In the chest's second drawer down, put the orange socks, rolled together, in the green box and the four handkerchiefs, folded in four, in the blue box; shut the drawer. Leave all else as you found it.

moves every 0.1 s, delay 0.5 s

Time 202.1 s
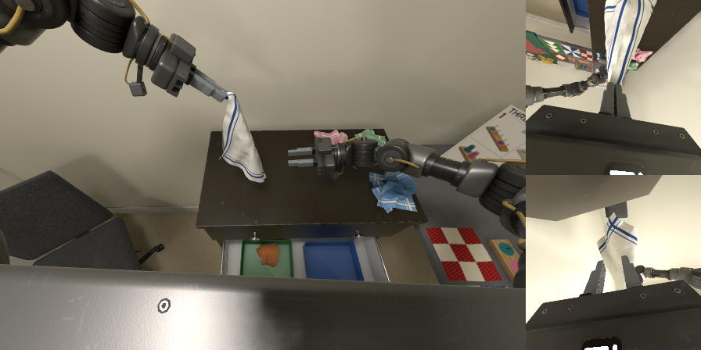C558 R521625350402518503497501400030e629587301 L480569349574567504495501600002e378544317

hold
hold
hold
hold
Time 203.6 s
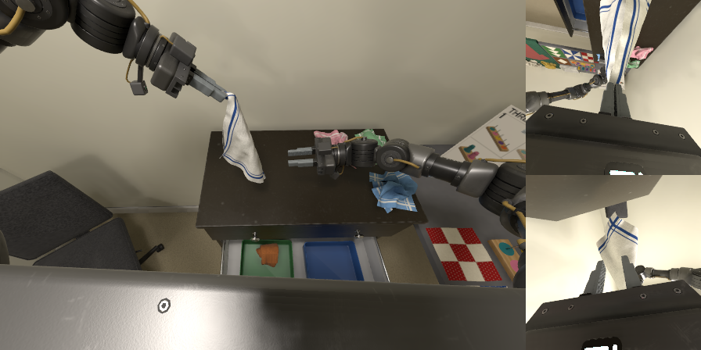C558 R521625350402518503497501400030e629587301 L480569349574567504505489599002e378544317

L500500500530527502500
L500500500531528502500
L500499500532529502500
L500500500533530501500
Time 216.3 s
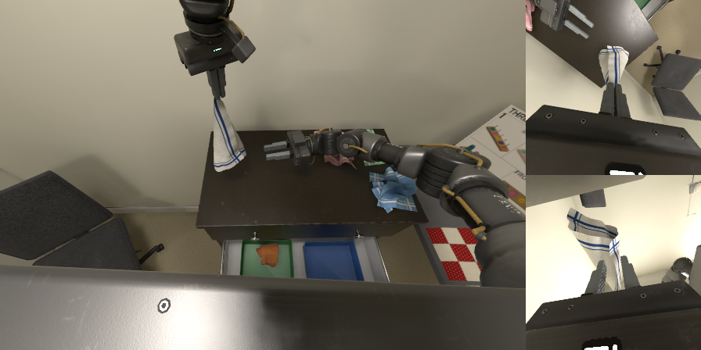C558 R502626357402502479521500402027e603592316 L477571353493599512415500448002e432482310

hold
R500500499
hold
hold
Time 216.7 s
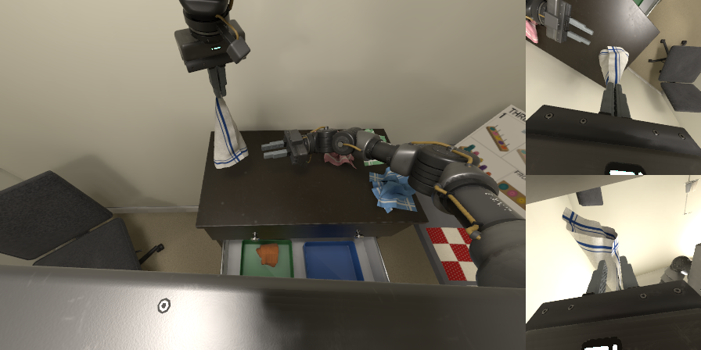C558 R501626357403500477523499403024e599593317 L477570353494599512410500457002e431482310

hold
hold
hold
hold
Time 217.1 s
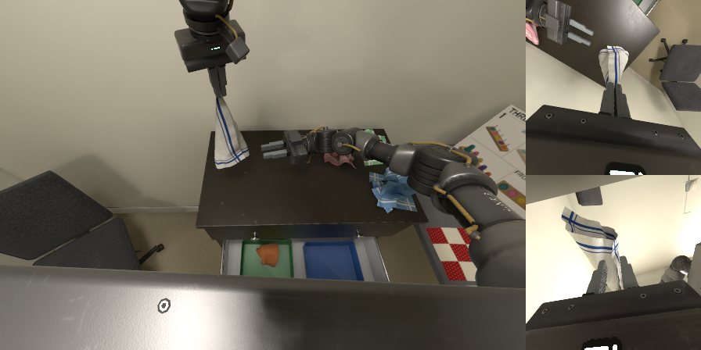C558 R501626357403500477523499403024e599593317 L477570353494599512410500457002e432481309

R495500499500499500500
R490501498501497500500
R484502497501496500500
R481503496500496500500
R480503495500496500500
R481502495500496500500
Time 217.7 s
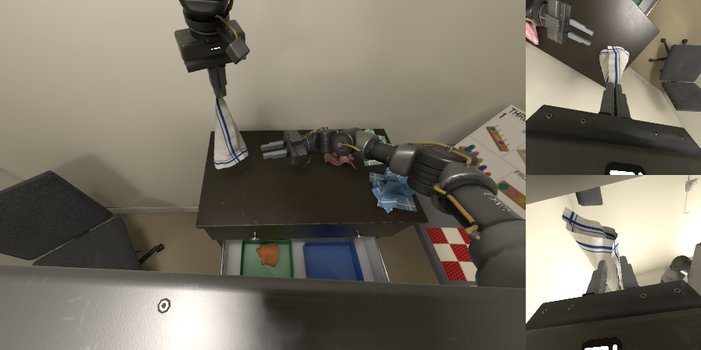C558 R501626357403500477523499403024e599593317 L477570353494599512410500457002e432481309

R484501496
R485500496500499500500
R487500496
R488500497
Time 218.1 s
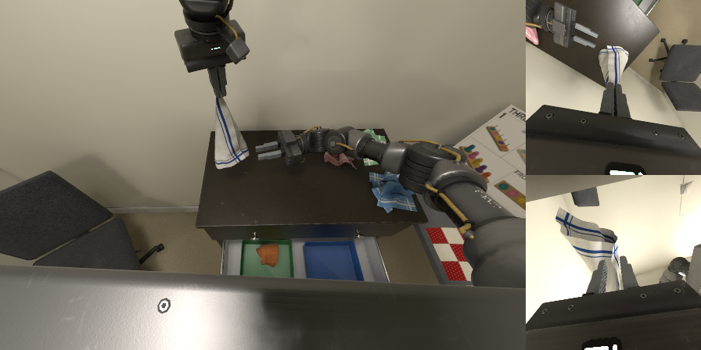C558 R493627355404500471529500404024e592593319 L477570353494599512410500457002e432481309

R489500497
R489500496
R491500496
R493500497
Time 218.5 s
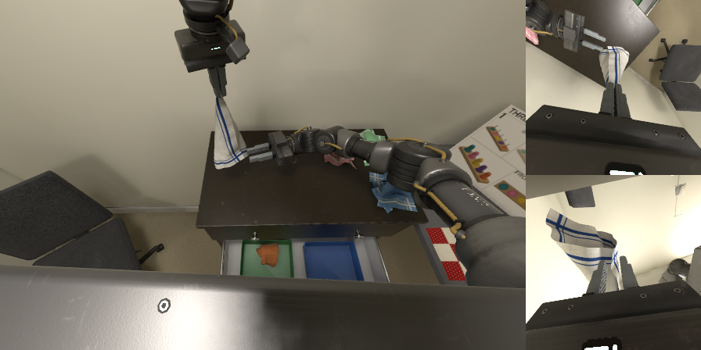C558 R487628354405500469531500405024e587593321 L477570353494599512410500457002e432481309

hold
hold
hold
hold
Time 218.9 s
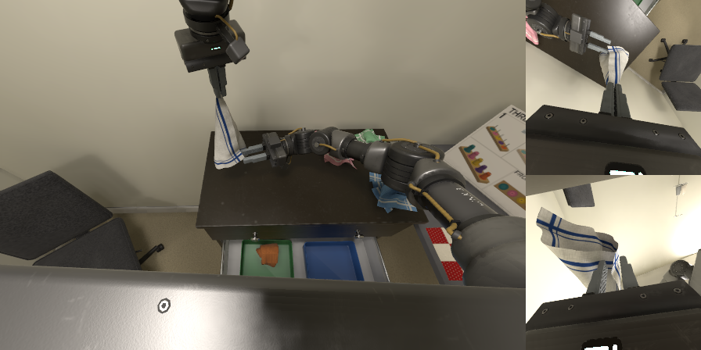C558 R483628353405500469531500405024e585594321 L477570353494599512410500457002e432481309

hold
R500500500500500500476
hold
hold
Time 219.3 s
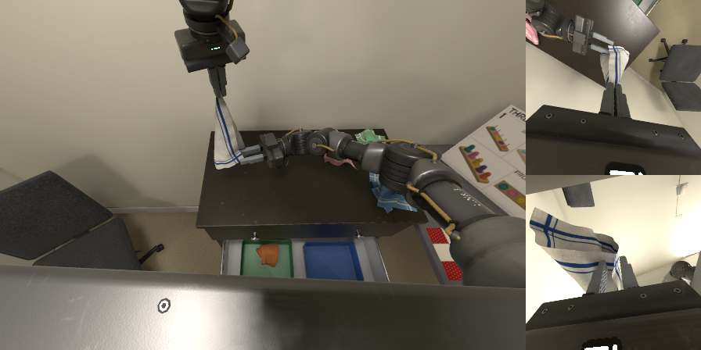C558 R482628352405500469531500405024e584594321 L477570353494599512410500457002e432481309

hold
hold
hold
hold
hold
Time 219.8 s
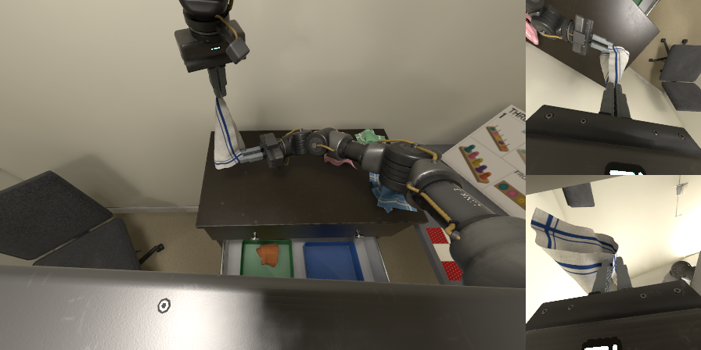C558 R482628352405500469531500405002e584594321 L477570353494599512410500457002e432481309

hold
hold
hold
hold
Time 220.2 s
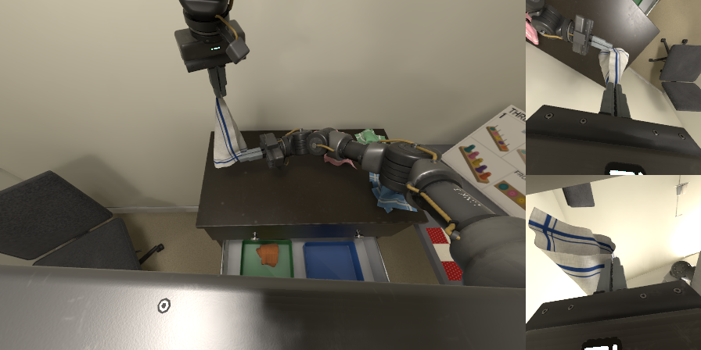C558 R482628352405500469531500405002e584594321 L477570353494599512410500457002e432481309

hold
hold
hold
hold
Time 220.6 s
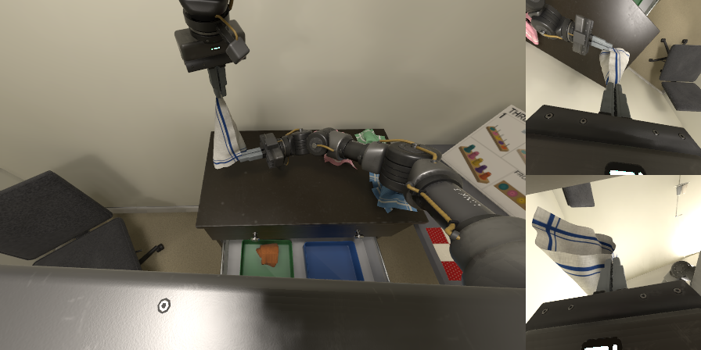C558 R482628352405500469531500405002e584594321 L477570353494599512410500457002e432481309

hold
L500500499500500499500
R503498498501500498500 L499501498499498498500
R507496497501501497500 L498503497497496496500
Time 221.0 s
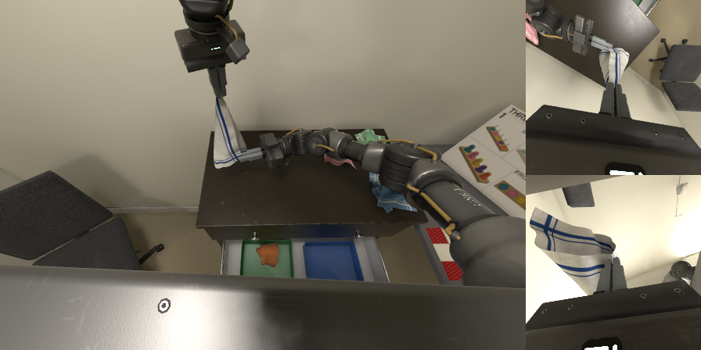C558 R482628352405500469531500405002e584594321 L477570353494599512410500457002e432481309

R511493497501501495500 L497504496495494493500
R513492496501502495500 L497505496495493492500
R515491496502502494500 L496506495494492491500
R516492495502502493500e527483499 L496507494494491490500
R518490495502502493500e527480499 L495506494493490489500
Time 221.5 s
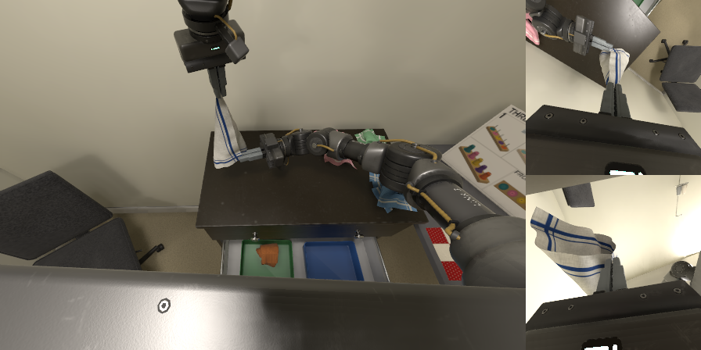C558 R483627352405502469531500405002e587593321 L477571353496599512410502456002e430482310

R519489494502503492500 L495507494493489488500
R519489494502503492500 L495507493492489487500
R519489493502503492500 L495508493492489487500
R519489494502502492500 L495507493492489488500
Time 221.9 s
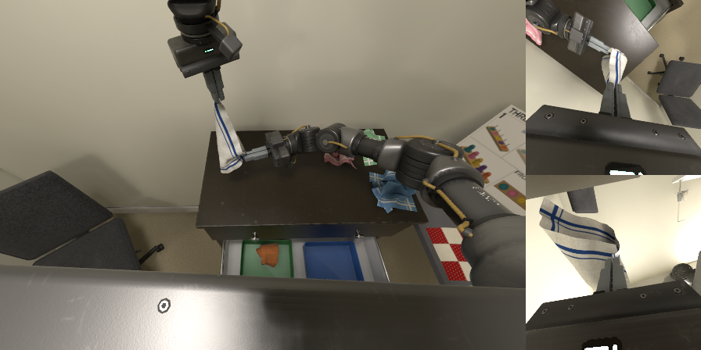C558 R488625351404509472528500404002e597588320 L476573351506600504416508446002e420486312

R518489493502502491500 L495508493492488488500
R517488493502503491500 L496508493493488488500
R516489493502503492500 L496508493493489488500
R514488493501503492500 L496508493493490488500
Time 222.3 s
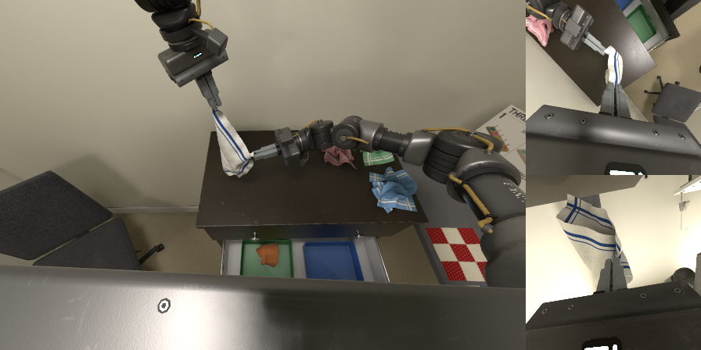C558 R496620348405521477524500403002e607581319 L474576349523597497427515434002e405494313

R513488493501503492500 L496508492493490488500
R512488493501503492500 L496509492493489488500
R511488493501502492500 L496510491493489489500
R511487491501503491500 L496512490492489488500
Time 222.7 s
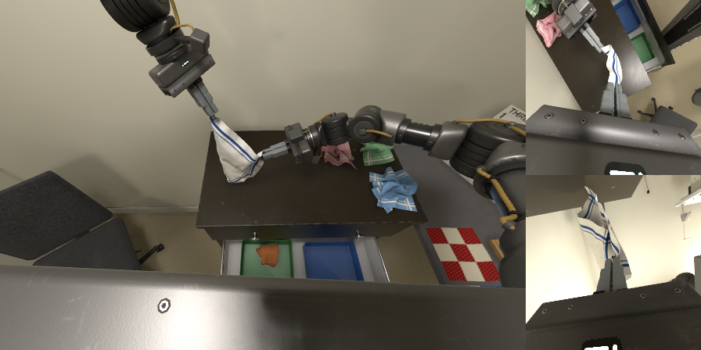C558 R503616346407532481520500402002e616573317 L472579346540592492441518421002e392504313

R511486490501503491500 L496512490492489488500
R511485490501503491500 L496513489492489487500
R510485491501503491500 L496513489492489487500
R510486490501503491500e506475498 L496514488492489487500
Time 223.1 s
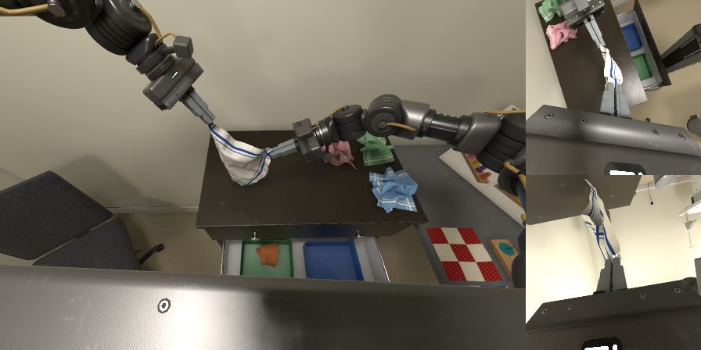C558 R509611343411544486515500401002e621566315 L470583343557582490458518411002e380515310

R510486490501503491500 L496514489493489488500
R509486491500503491500 L496513489493489489500
R508487491500503492500 L497511490493490490500
R508489492500503493500 L497511491494491490500
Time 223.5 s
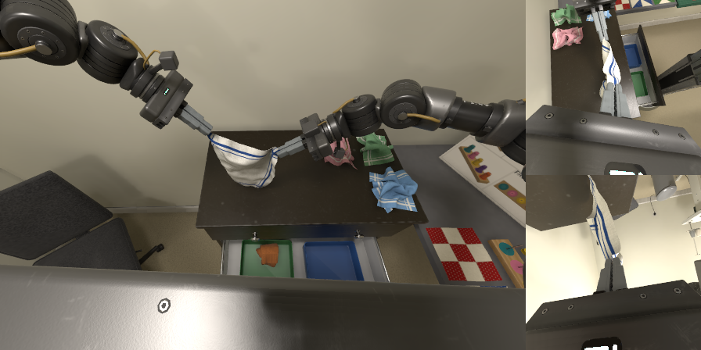C558 R512606340416553490512500401002e625558314 L469588339569571491473515405002e369527305

R508490492501502494500 L497510492495492491500
R506491494501502494500 L497509493495493492500
R505492495 L498507495496494494500e493509490
R503496497500501497500 L498504497
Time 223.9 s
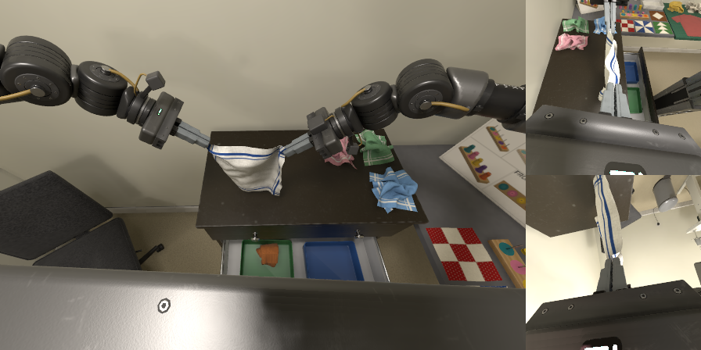C558 R517600336424564495507499400002e627548313 L468593334582557497491507401002e361538298

hold
R501500500
hold
hold
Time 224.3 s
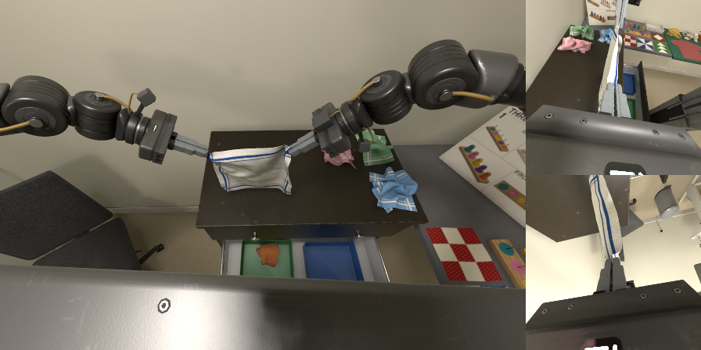C558 R519596333429570498504500400002e627543312 L466597332588548502502501400002e356545292

hold
hold
hold
hold
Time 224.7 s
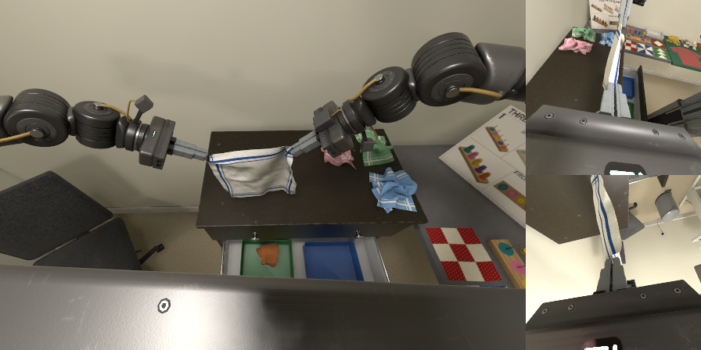C558 R520596333430571498504500400002e627542312 L466598331588547502503500400002e356545292

hold
hold
R500500500
hold
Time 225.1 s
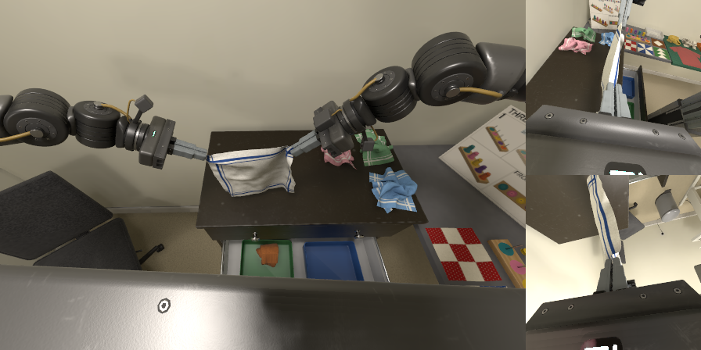C558 R520596333430571498503500400002e627542312 L466598331588547502503500400002e356545292

hold
hold
hold
hold
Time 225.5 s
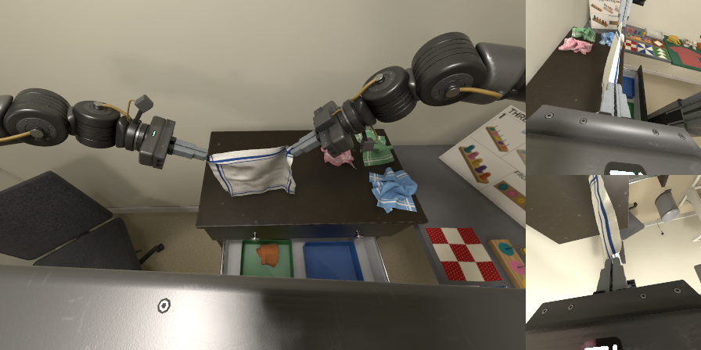C558 R520596333430571498503500400002e627542312 L466598331588547502503500400002e356545292

hold
hold
hold
hold
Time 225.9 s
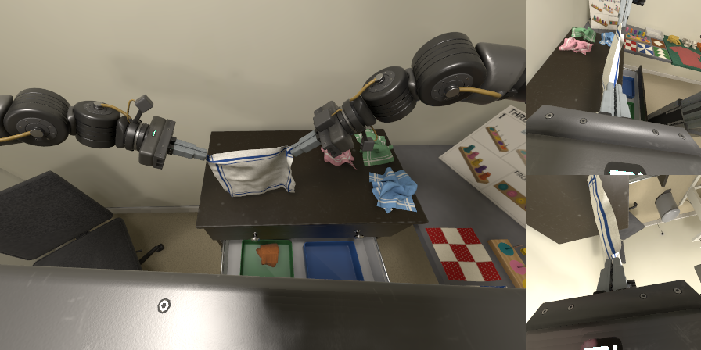C558 R520596333430571498503500400002e627542312 L466598331588547502503500400002e356545292

hold
hold
R501505494500500497500 L500505494
R503510489500501494500 L499510489
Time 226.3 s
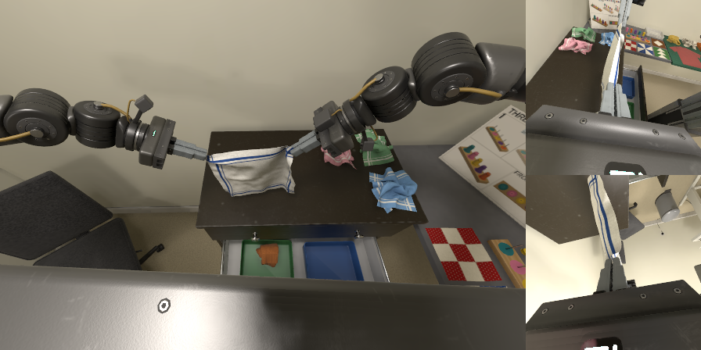C558 R520596333430571498503500400002e627542312 L466598331588547502503500400002e356545292

R504515485500501492500 L498515485499499500500
R503517485500500492500 L497516485
R502521492500500493500 L498519491
R501522501500500495500 L499521502
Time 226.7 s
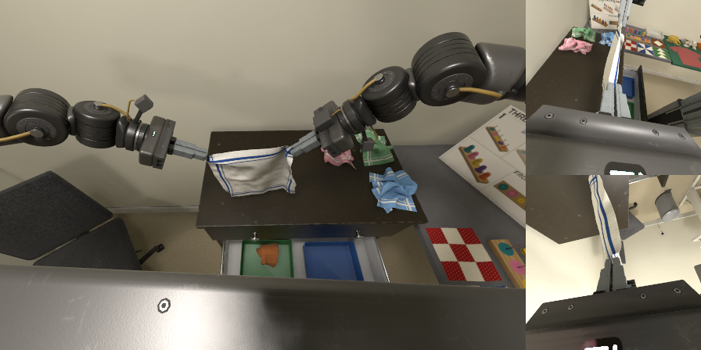C558 R520597332431573498503500400002e627542312 L466599330588547502502500400002e356545292

R501524512 L500524513
R501526520500500498500 L500526520
R501527524e492511507 L500526523
R500525524e490510506 L500525524
